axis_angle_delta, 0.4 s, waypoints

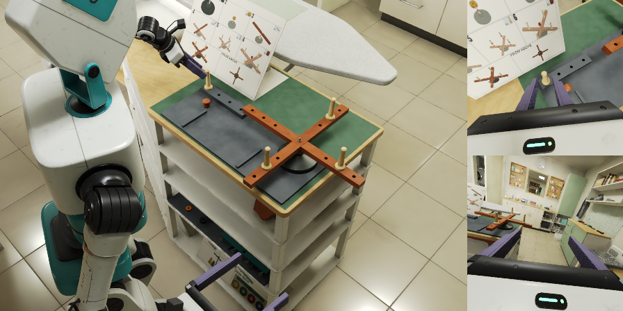R 286 -431 231, 95 30 -7, 31 -94 13, 128. L 472 431 111, 61 -2 -79, -2 -100 1, 39. Base. Camera 42 -877 1143, 27 63 -73, 92 -39 0

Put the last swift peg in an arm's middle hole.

right position: 0.0 0.0 0.0
left position: 3.2 0.1 -4.6; rotation: 0.90 -0.39 0.20 0.2
base: 0.0 0.0 0.0
